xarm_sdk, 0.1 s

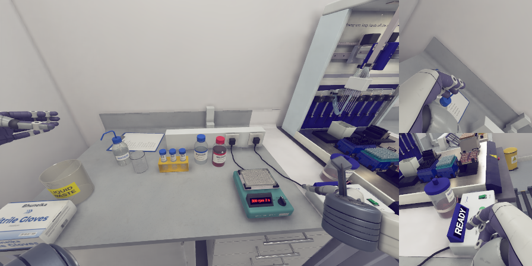R 550 -215 151, 74 24 -63, 31 -95 0, 53, tips 15 0 124, 15 93 126, 7 44 72, -10 40 62, -22 39 57. L 272 548 370, 87 -43 -24, -43 -90 7, 96, tips 15 12 123, 21 -106 124, 4 -106 125, -13 -107 122, -28 -104 102. Base. Camera 132 35 527, 79 35 -51, 40 -92 0
right.set_servo_cartesian([550.1, -215.3, 151.5, 179.7, -51.1, 18.4])
right.set_gripper_position(469)
right.move_thumb(14.9, 0.4, 124.5)
right.move_index(15.1, 93.3, 125.9)
right.move_middle(6.6, 43.6, 72.2)
right.move_ring(-9.8, 40.0, 61.9)
right.move_little(-21.6, 39.0, 56.8)
left.set_servo_cartesian([272.0, 548.1, 369.6, 163.3, -75.6, -9.0])
left.set_gripper_position(850)
left.move_thumb(15.0, 12.0, 123.1)
left.move_index(21.1, -105.6, 124.2)
left.move_middle(4.0, -106.2, 125.3)
left.move_ring(-12.6, -106.9, 121.5)
left.move_little(-28.2, -104.4, 102.2)
base.move(0.0, 0.0, 0.0)

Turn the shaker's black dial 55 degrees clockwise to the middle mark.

right.set_servo_cartesian([553.2, -223.7, 155.5, 179.9, -52.0, 18.2])
right.set_gripper_position(483)
right.move_thumb(15.1, 0.0, 124.3)
right.move_index(15.0, 94.1, 125.8)
right.move_middle(6.6, 43.7, 73.8)
right.move_ring(-9.9, 40.0, 63.3)
right.move_little(-21.2, 39.0, 58.5)
left.set_servo_cartesian([272.6, 549.0, 368.8, 163.2, -75.5, -9.0])
base.move(0.0, -0.1, 0.0)
